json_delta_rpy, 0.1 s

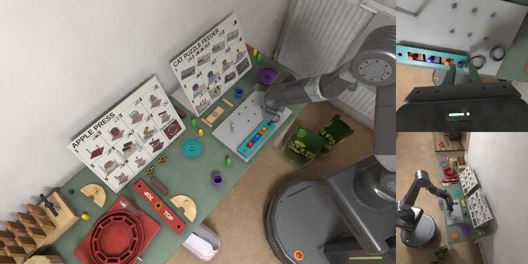R 497 173 92, 0 0 -100, 61 -79 0, 30. Base. Camera 90 665 1068, 43 -16 -89, -40 -91 -3

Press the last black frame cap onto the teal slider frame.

{"arm": {"position": {"x": 6.8, "y": 1.7, "z": 4.9}, "rotation": {"roll": 0.0, "pitch": 0.3, "yaw": -3.5}, "grip": 0.29}}
